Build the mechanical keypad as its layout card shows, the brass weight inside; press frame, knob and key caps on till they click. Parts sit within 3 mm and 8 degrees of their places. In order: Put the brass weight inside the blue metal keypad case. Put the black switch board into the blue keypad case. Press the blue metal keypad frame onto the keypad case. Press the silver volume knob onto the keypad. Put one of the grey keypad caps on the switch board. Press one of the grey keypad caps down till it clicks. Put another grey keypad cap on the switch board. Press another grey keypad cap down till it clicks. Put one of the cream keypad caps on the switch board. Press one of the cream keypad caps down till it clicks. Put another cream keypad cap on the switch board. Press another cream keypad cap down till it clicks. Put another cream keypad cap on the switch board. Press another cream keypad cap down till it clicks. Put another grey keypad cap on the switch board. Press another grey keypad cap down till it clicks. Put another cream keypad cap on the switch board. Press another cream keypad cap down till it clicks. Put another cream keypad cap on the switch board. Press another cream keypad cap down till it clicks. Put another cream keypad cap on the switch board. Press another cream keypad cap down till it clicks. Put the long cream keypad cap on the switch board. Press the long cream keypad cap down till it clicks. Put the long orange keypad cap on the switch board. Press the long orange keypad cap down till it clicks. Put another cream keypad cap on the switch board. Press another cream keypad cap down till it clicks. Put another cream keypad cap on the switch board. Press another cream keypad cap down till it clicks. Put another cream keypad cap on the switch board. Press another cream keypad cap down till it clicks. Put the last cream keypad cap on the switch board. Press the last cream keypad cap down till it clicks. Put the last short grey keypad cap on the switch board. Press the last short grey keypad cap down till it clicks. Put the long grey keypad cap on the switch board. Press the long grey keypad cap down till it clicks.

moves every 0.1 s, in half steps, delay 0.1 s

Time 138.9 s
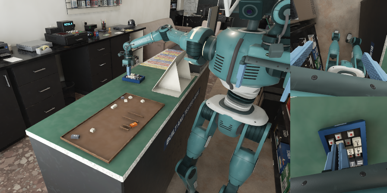C529 R469639587500600501538500592004e534555561 L583565374499600500428500569110e650522340

R483492381500506500500e504478499
R482502370500506500500e491482495
R481502367498506499500e478490491
R481504367498506499500e468498487
R481506367498506499500e459500482
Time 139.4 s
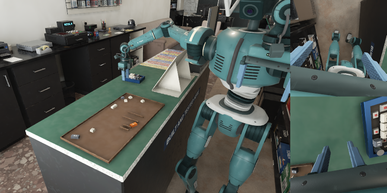C529 R465636556499600501543500590043e534550560 L583565373499600500428499569110e650522340

R483506368500506500500e453504478
R483506368500506500500e449512475
R482506370500506500500e446522472
R480506369498506499500
R481510367498506499500
